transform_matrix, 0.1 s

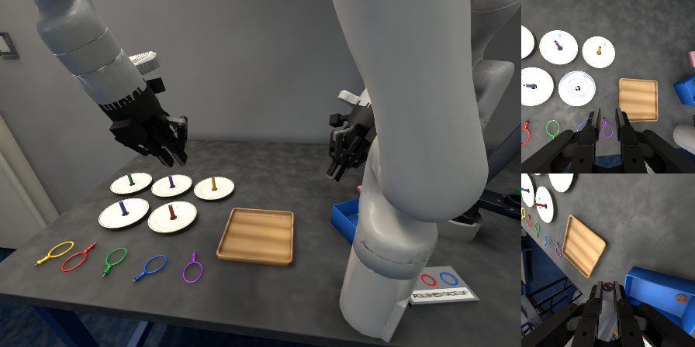R 224 165 144, 17 49 -85, -34 -79 -52, 15. L 434 442 216, 9 -40 -91, -78 -60 19, 22. Camera 21 623 418, 60 -62 -51, -73 -69 -2
right matrix: 0.926 -0.338 0.168 0.224 -0.376 -0.786 0.491 0.165 -0.034 -0.518 -0.855 0.144; gripper: 0.015
left matrix: 0.619 -0.781 0.086 0.434 -0.696 -0.596 -0.401 0.442 0.365 0.188 -0.912 0.216; gripper: 0.022

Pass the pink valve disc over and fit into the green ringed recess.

right matrix: 0.930 -0.307 0.201 0.240 -0.365 -0.715 0.596 0.169 -0.040 -0.628 -0.777 0.152; gripper: 0.009
left matrix: 0.510 -0.858 0.068 0.424 -0.745 -0.479 -0.465 0.423 0.431 0.186 -0.883 0.211
